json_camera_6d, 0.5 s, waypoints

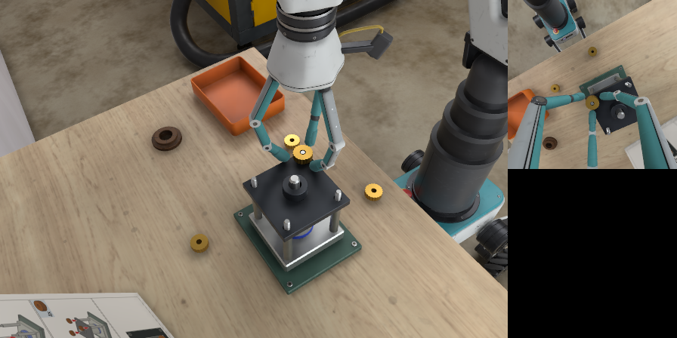R 69 -23 605, 8 61 79, -44 73 -53, 36, tips 0 -24 199, 21 12 199, -22 13 199. Camera 594, -8 -61 -79
{"arm": {"position": [0.069, -0.023, 0.605], "rotation": [0.897, 0.304, -0.321, -0.436, 0.731, -0.525], "gripper": 0.036, "thumb": [0.000, -0.024, 0.199], "index": [0.021, 0.012, 0.199], "middle": [-0.022, 0.013, 0.199]}}

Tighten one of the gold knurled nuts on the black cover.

{"arm": {"position": [0.068, -0.023, 0.606], "rotation": [0.931, 0.239, -0.276, -0.357, 0.755, -0.550], "gripper": 0.031, "thumb": [0.000, -0.020, 0.199], "index": [0.017, 0.010, 0.199], "middle": [-0.018, 0.010, 0.199]}}
